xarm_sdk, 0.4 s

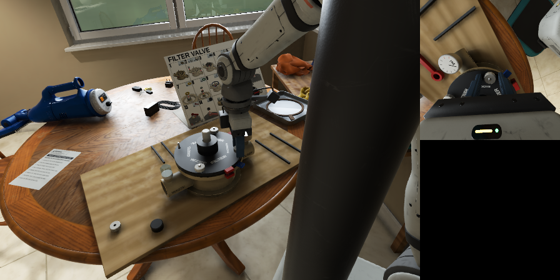R 246 413 125, 0 1 -100, -76 -65 0, 37. Base. Camera -214 145 529, 64 51 -57, 56 -82 -10
arm.set_servo_cartesian([246.3, 413.3, 125.2, -179.9, 0.3, -49.4])
arm.set_gripper_position(288)
base.move(0.0, 0.0, 0.0)

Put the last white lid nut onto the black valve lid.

arm.set_servo_cartesian([243.1, 415.7, 163.5, -179.9, 0.3, -36.5])
arm.set_gripper_position(336)
